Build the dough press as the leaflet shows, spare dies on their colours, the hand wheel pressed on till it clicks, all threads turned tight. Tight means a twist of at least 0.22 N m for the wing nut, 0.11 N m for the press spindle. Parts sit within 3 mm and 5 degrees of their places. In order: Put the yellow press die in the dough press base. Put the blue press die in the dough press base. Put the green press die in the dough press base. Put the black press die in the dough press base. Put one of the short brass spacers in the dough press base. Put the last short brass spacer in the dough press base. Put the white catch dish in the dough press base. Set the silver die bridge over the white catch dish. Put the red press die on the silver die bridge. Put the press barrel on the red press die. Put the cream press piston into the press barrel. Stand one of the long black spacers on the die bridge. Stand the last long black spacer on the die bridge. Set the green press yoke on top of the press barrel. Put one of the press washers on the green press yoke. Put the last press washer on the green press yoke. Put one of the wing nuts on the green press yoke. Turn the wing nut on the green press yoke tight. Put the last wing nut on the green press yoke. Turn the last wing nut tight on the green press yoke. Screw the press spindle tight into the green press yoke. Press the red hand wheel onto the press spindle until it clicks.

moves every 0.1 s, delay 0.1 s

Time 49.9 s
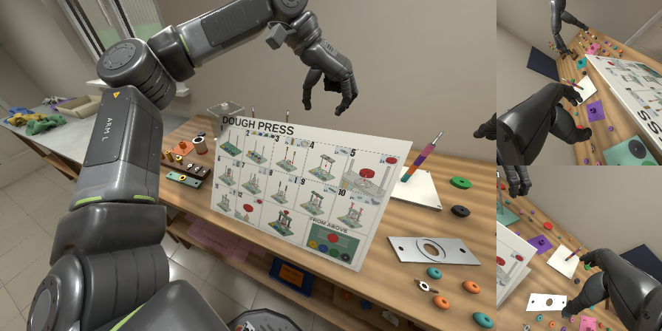C543 R594547296500600500541500591096t515488623i521606624m504606625r487607622l472604602e615522205 L544547348507599513411500545056t515488624i524418625m507418625r490459566l479460559e449518333 E540536

B508442518
L499499499 B509437520
B509433521
B509432521
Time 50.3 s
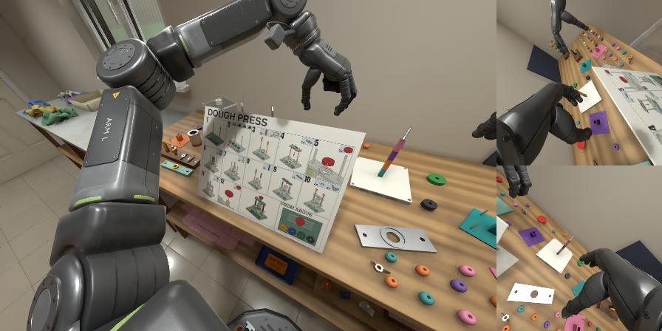C543 R594547297500600500541500591096t515488623i521606624m504606625r487607622l472604602e614521206 L544547348507599513411500545056t515488624i524418625m507418625r490459566l479460559e448518334 E540536

B510431521
B511430523
B510433522
B509434521
